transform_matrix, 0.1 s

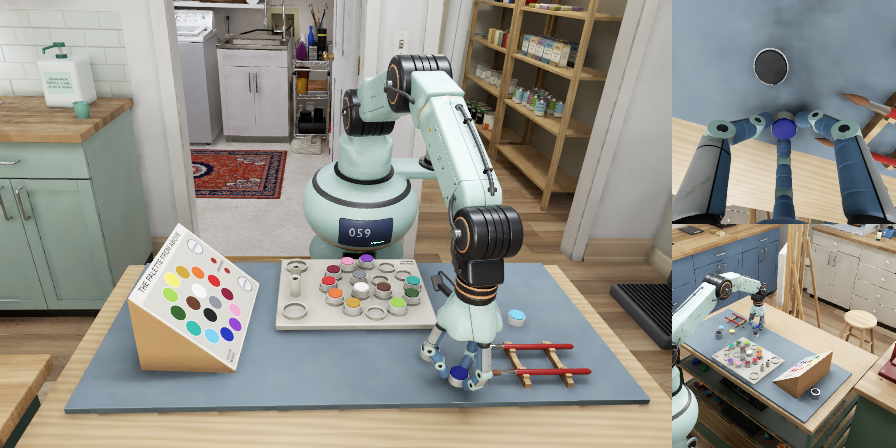R 642 79 33, 0 0 -100, 19 98 0, 29, tips 0 -22 147, 20 11 146, -19 11 147. Base. Camera 1213 -171 591, -89 7 -45, 6 100 3
matrix: -0.982 0.188 0.004 0.642 0.188 0.982 -0.002 0.079 -0.004 -0.002 -1.000 0.033; gripper: 0.029; thumb: 0.000 -0.022 0.147; index: 0.020 0.011 0.146; middle: -0.019 0.011 0.147
base: 0.000 0.000 0.000

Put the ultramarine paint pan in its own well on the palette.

matrix: -0.983 0.184 0.004 0.641 0.184 0.983 -0.002 0.079 -0.004 -0.002 -1.000 0.037; gripper: 0.028; thumb: 0.000 -0.020 0.146; index: 0.016 0.009 0.145; middle: -0.017 0.010 0.145
